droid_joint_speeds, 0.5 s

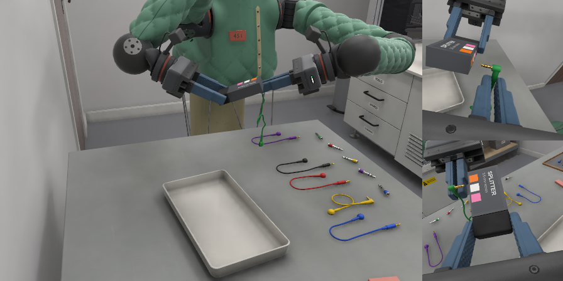R joints 133 -7 135 106 -81 -99 40, 791 -396 226, 48 78 -39, 85 -52 0, 46. L joints 84 8 -74 70 140 -70 113, 792 -291 230, -50 -79 -37, -85 53 1, 6. Torso joints 531. Camera 1528 -729 526, -82 34 -46, 39 92 0

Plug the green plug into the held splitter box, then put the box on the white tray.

[0.00, 0.00, 0.00, 0.00, 0.00, 0.00, 0.00, 0.67, 0.00, -0.01, 0.01, -0.01, 0.00, 0.03, 0.01, 1.00, 0.000]
